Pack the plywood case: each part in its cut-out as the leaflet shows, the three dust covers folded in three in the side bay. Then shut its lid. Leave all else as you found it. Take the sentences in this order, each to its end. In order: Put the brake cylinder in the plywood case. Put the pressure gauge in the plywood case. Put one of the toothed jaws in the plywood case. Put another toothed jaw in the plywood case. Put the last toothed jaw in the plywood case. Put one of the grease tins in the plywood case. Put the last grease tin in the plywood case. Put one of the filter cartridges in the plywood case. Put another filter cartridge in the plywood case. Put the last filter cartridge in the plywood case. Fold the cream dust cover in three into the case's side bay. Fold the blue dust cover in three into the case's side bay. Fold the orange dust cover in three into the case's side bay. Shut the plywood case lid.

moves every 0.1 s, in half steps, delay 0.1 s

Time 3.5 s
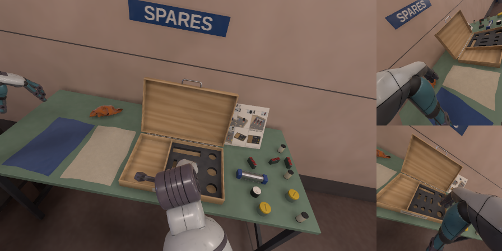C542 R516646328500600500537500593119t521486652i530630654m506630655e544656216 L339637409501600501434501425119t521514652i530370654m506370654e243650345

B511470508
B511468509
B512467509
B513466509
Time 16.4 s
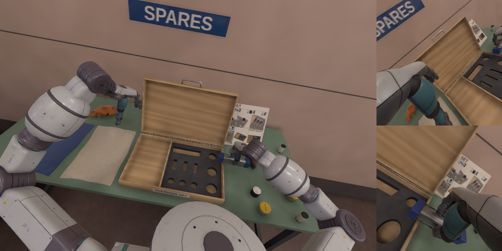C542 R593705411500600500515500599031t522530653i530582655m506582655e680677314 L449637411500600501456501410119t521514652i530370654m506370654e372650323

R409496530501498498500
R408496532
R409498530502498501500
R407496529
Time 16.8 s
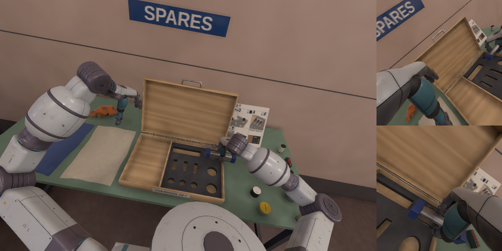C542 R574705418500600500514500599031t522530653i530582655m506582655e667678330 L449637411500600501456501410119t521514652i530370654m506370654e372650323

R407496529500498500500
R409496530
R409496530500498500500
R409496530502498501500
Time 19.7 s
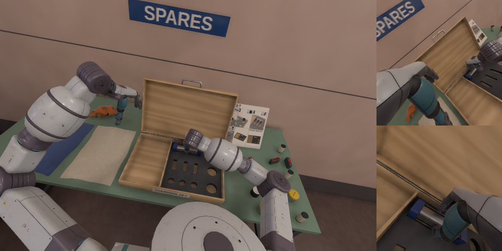C542 R528720434501600501513499599031t522530653i530581655m506582654e627683358 L449637411500600501456501410119t521514652i530370654m506370654e372650323

R501504498
R500500500500500500500
R498498499
hold
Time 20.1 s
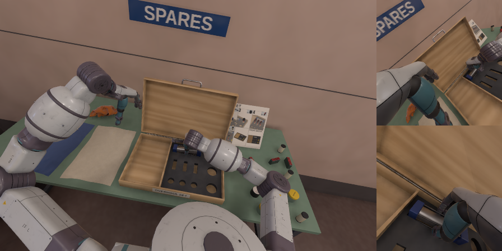C542 R528721434502600501513499599031t522530653i530581655m506582654e627684358 L449637411500600501456501410119t521514652i530370654m506370654e372650323

hold
R499496502500498500500
R497496500500496500500
R497496500
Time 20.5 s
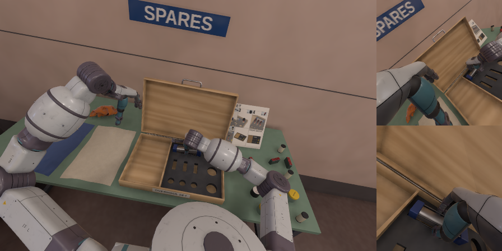C542 R528720435502600501512499599031t523530653i530581655m506582654e627684358 L449637411500600501456501410119t521514652i530370654m506370654e372650323

R500496500502498501500
R502496501501498506500
R503498500501500508500
R503498500501500508500
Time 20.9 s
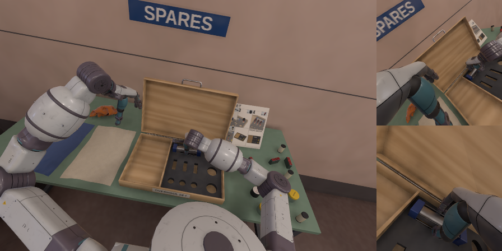C542 R528720435499600501511499599031t523529653i530581655m506581654e629684357 L449637411500600501456501410119t521514652i530370654m506370654e372650323

R503498500500500510500
R503496500502500511500
R504496498501500508500e513518489
R501496498501500506500t502530491m500491496
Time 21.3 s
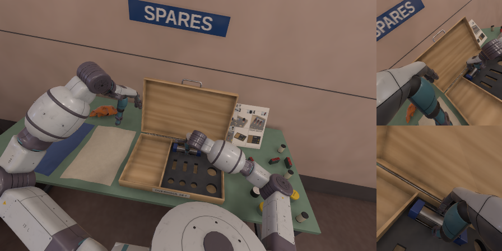C542 R528721435493600502511498599031t523529653i530581655m506581654e631686356 L449637411500600501456501410119t521514652i530370654m506370654e372650323

hold
hold
hold
hold
R500498500501500496500
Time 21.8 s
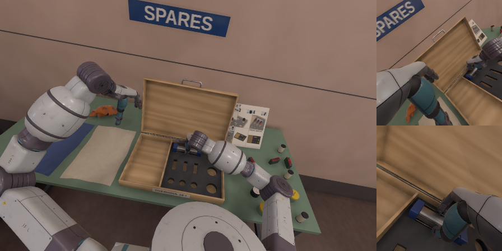C542 R528721435491600502511499599031t522529653i530581655m506582654e631688355 L449637411500600501456501410119t521514652i530370654m506370654e372650323

R500498500499500492500
R498498499
hold
hold
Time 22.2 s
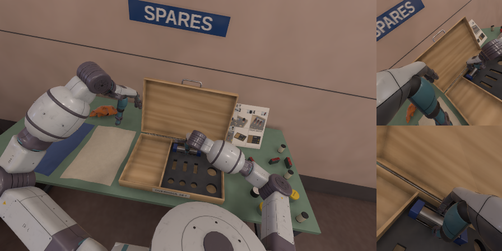C542 R528721434495600502511499599031t522530653i530581655m506582654e630687356 L449637411500600501456501410119t521514652i530370654m506370654e372650323

hold
R500498500t501515497i500490498m500495499
Rt501500500i500499500m500499500
Rt500499500i500501500m500501500
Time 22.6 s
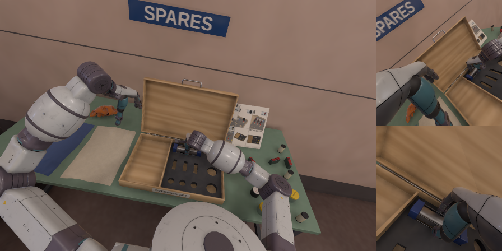C542 R528721435495600502511499599032t522529653i530581655m506582654e630687356 L449637411500600501456501410119t521514652i530370654m506370654e372650323

hold
Rt500498500i500503500m500503500
Rt499497500i500506500m500505500
Rt499495500i500509500m500508500
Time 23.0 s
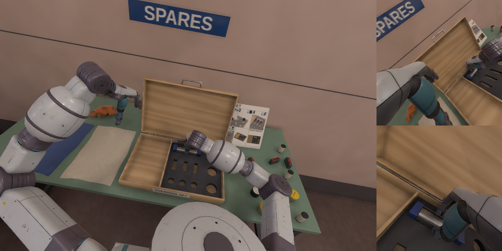C542 R528721434495600502511499599034t522528653i530583655m506583654e630687356 L449637411500600501456501410119t521514652i530370654m506370654e372650323

Rt499492500i500511500m500513501
Rt499493500i500509500m500517501
Rm500518501
Rm500518501
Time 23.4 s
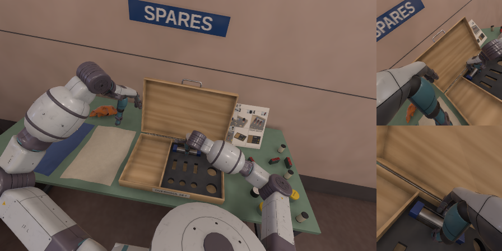C542 R528720434495600502511499599050t521521653i530595655m506588653e630687356 L449636410500600501456501410119t521514652i530370654m506370654e372650323

Rm500518501
Rm500516501
Rm500514501
hold
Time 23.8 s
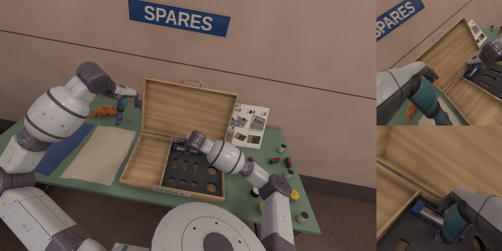C542 R528721434495600502511499599056t521519653i530596655m506596653e630687356 L449637410500600501456501410119t521514652i530370654m506370654e372650323

Rm500512502
Rm500510502
hold
R502502504m500506501
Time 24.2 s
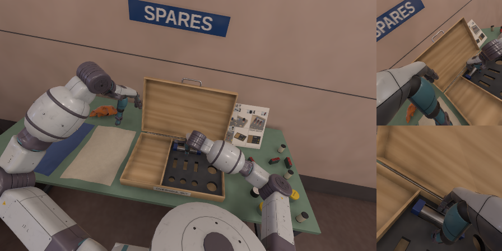C542 R528721434495600502511499599058t521519653i530596655m506601655e630687356 L449636410500600501456501410119t521514652i530370654m506370654e372650323

hold
Rm500504500
Rm499503500
Rm499503500
Rm499502500
hold
R502492504498500499500m500501500
R503476502498500496500m500501500
R502462501498500496500m500501500
R500456500498502496500m500497500
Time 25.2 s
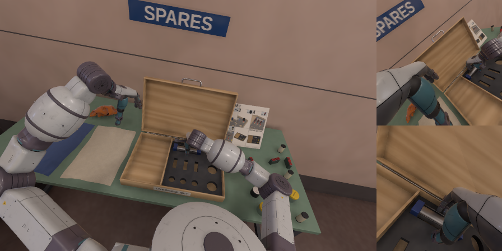C542 R528717434497600501511499599058t521519653i530596655m506600655e629684357 L449637411500600501456501410119t521514652i530370654m506370654e372650323

R510458490498502496500
R526458477498500496500m500497500
R541458468
R546458464500498497500
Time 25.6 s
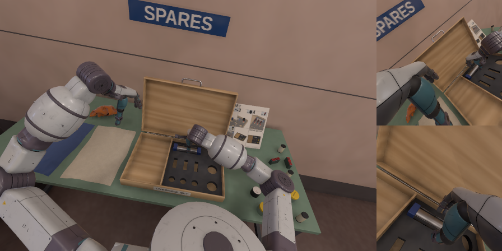C542 R532709431499600500511500599057t521519653i530596655m506597655e633679356 L448637411500600501456501410119t521514652i530370654m506370654e372650323

R554468460
R567484455
R581498453
R585502450
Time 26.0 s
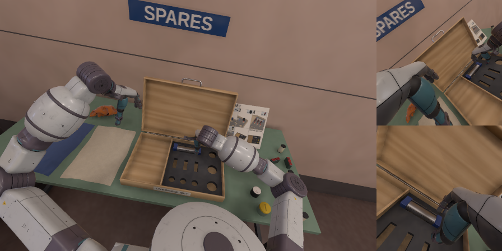C542 R542703424500600501510499599056t521519653i530596655m506597655e642677351 L448637411500600501456501410119t521514652i530370654m506370654e372650323

R586500449
R585500448
R583500449
R583502449
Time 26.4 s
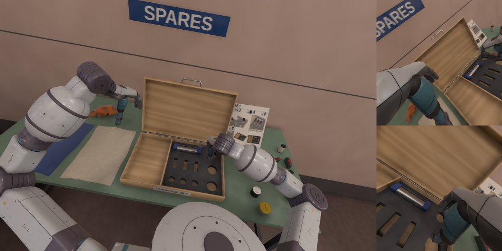C542 R563703412500600501511499599056t521519653i530596655m506597655e663677335 L449637411500600501456501410119t521514652i530370654m506370654e372650323

R585502450
R585500450
R585500450497500500500
R585502450
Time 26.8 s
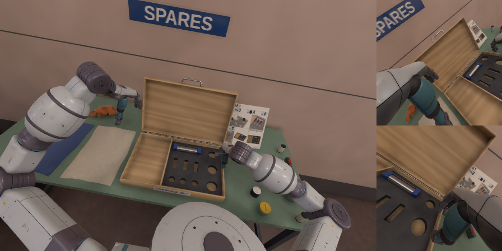C542 R581703402500600501510499599056t521519653i530596655m506597655e678677317 L449637411500600501456501410119t521514652i530370654m506370654e372650323

R583500449
R583500449
R583500449
R585500450
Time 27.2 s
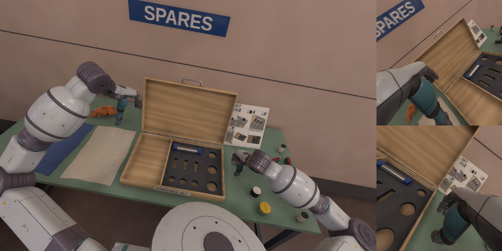C542 R596703392500600500510500599056t521519653i530596655m506597655e687675302 L449637411500600501456501410119t521514652i530370654m506370654e372650323

R583500449
R585500450
R574508455
R557522462
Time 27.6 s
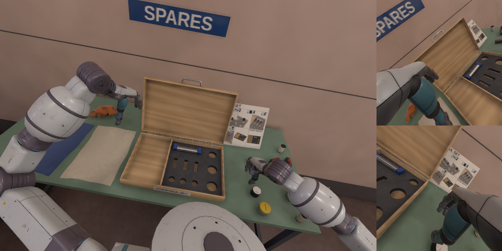C542 R614703382500600500510500599056t521519653i530596655m506597655e696671279 L449637411500600501456501410119t521514652i530370654m506370654e372650323

R543532467
R539536469
R532528476
hold
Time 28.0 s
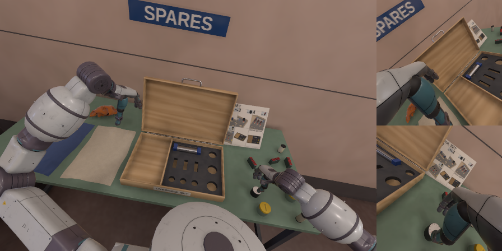C542 R625709374500600500510500599056t521519653i530596655m506597655e699667262 L449637411500600501456501410119t521514652i530370654m506370654e372650323

R504502498
hold
hold
R500504500500516500500t500497500i500504500m500503500
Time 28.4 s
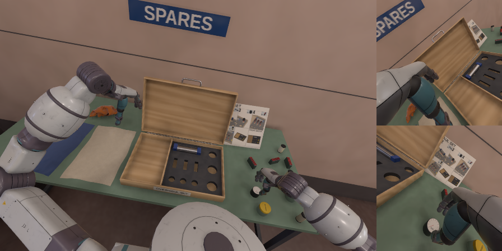C542 R627711373500600500510500599056t521519653i530596655m506597655e699666258 L449637411500600501456501410119t521514652i530370654m506370654e372650323

R500506500500530500500t500494500i500507500m500506500
R500508500500536500500
R499508502500536500500
R500510500500536500500
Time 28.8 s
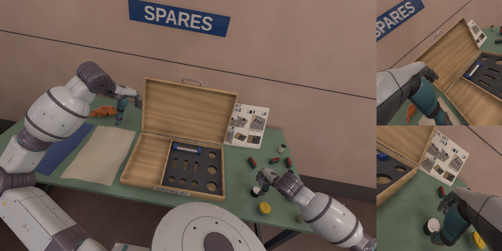C542 R627712373500600500530500595067t521514653i530602655m506602655e698669264 L449637411500600501456501410119t521514652i530370654m506370654e372650323

R500510500498536499500e494510543
R500508500500536497500
R499506502500536497500
R500510500498536499500
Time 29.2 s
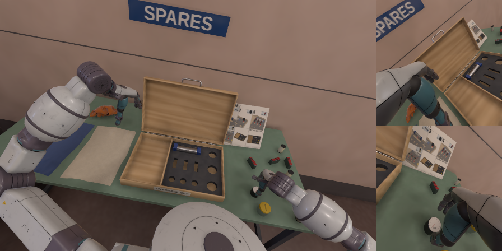C542 R627713373499600500551500586068t521514653i530603655m506603655e697670270 L449636411500600501456501410119t521514652i530370654m506370654e372650323

R500510500498534499500
R500520500498522499500
R500532500
R500538500
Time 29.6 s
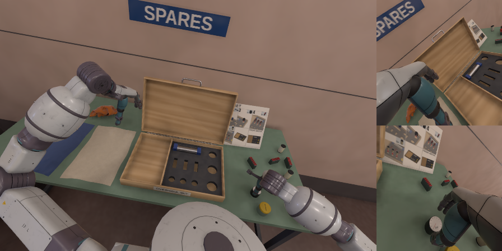C542 R627716373499600500569500572068t521514653i530603655m506603655e696674278 L449637411500600501456501410119t521514652i530370654m506370654e372650323

R500536500
R500524500
hold
hold
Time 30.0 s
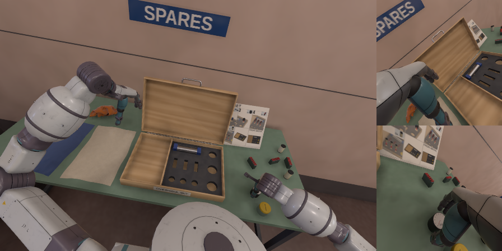C542 R627723373500600500570500572068t521514653i530603655m506603655e695676278 L449637411500600501456501410119t521514652i530370654m506370654e372650323

hold
Rt501505500i500497500m500496500
Rt501507500i500495500m500495500
Rm500495500
Rt500504500i500495500m500494500
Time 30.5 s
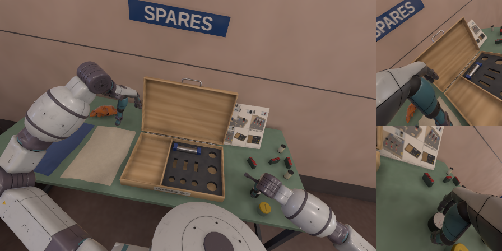C542 R627723373500600500569500572060t522518653i530599655m506599655e695676278 L449637411500600501456501410119t521514652i530370654m506370654e372650323

Rt500503500i500495500m500494500
Rt500503500i500495500m500494500
Rt500503500i500494500m500494500
Rt500504500i500494500m500494500
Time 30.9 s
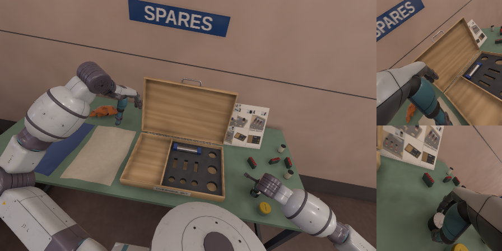C542 R627723373500600500569500572048t522523653i530593655m506591655e695676278 L449637411500600501456501410119t521514652i530370654m506370654e372650323

Ri500494500m500494500
Rt500504500i500494500m500494500
Ri500497499m500499499
Rt500511498i500494498m500498498
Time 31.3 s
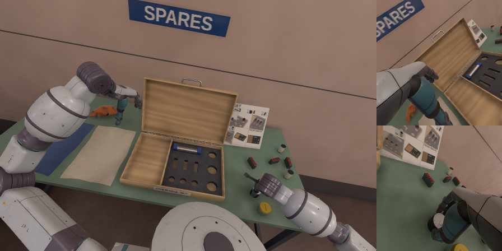C542 R627723373500600500569500572043t522523653i530588655m506586655e695676278 L449637411500600501456501410119t521514652i530370654m506370654e372650323

Rt501518497i499491498m500496498
Rt501518497i499490498
Rt501518497i499488498m500493499
Ri500487497m501492498
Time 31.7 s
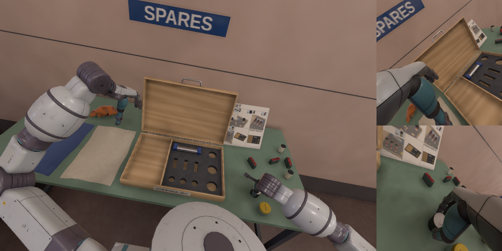C542 R627723373500600500569500572041t521526653i530588655m505587655e695676277 L449637411500600501456501410119t521514652i530370654m506370654e372650323

hold
Rt501512497i500491498m501495498
Rt501513498
hold
Rt501514498m500495499
Rt502516497i499490498
Rt502518497i499489498m500494499
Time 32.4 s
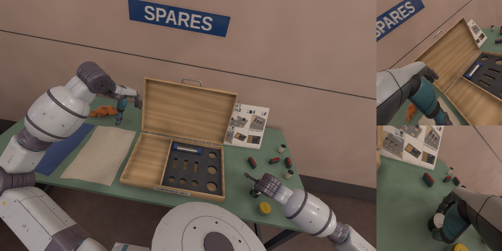C542 R627723373500600500569500572041t521525653i530587655m506586654e695676278 L449637411500600501456501410119t521514652i530370654m506370654e372650323

R499492502t502519496m500493498
R496474502t501516497i500490498m500494498
R496460502t501513498i500491498m500495498
R495456504
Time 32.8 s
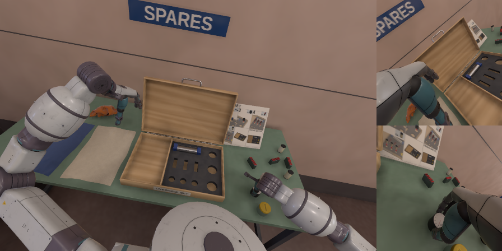C542 R627721373500600500569500572041t522525653i530588655m505586655e695676278 L449637411500600501456501410119t521514652i530370654m506370654e372650323

R485456511t501515497i499490498
R468458521t501517497i499489498m501494499
R455458532t502519496i499488497m501494498e480500572
R450458535
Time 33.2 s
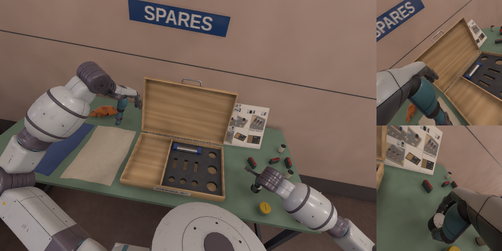C542 R622711376500600500569500572041t522525653i530588655m506586655e692675288 L449636411500600501456501410119t521514652i530370654m506370654e372650323

R442466542e470490587
R431484554e460472597
R424496564e456452599
R421498569e450438597
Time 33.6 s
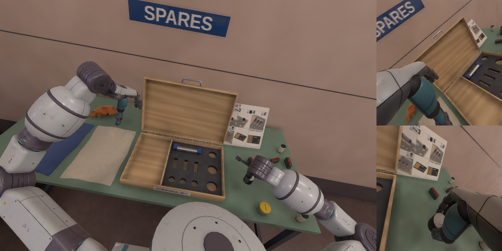C542 R609705386500600499569501572041t522525653i530587655m506586655e684670308 L449636411500600501456501410119t521514652i530370654m506370654e372650323

R421498569e447432590
R424496568e441436585
R425498567e437442580
R424498568e435458576
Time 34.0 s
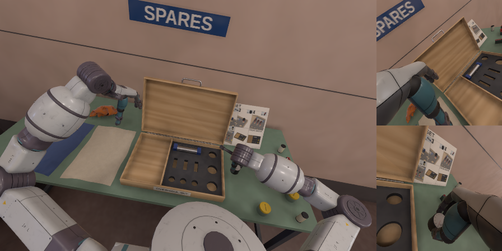C542 R595705399500600499570501572041t522525653i530587655m506586655e675659322 L449637411500600501456501410119t521514652i530370654m506370654e372650323

R422498567e428474576
R422498567e428466569
R435502569e433468558
R461508571503500500500e450488543
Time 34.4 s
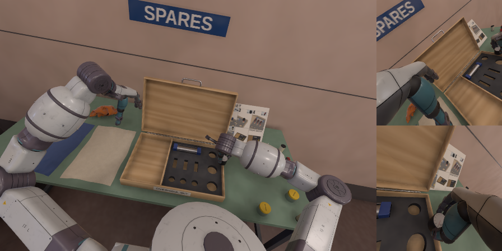C542 R576705415500600499570501572041t522525653i530587655m506586655e656649341 L449637411500600501456501410119t521514652i530370654m506370654e372650323

R482516569e462506532
R488518571e465510529
R492520556e476512520
R496522529e487514511
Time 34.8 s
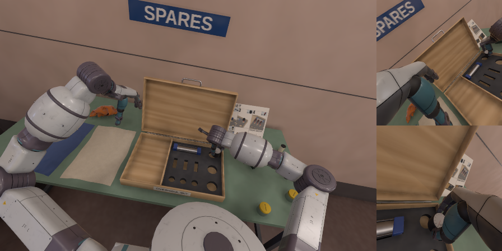C542 R571709430500600499570500572041t522525653i530587655m506586655e648651348 L449637411500600501456501410119t521514652i530370654m506370654e372650323

R500526510e498516503
R500524503e503516500
R502520501e504508498
hold
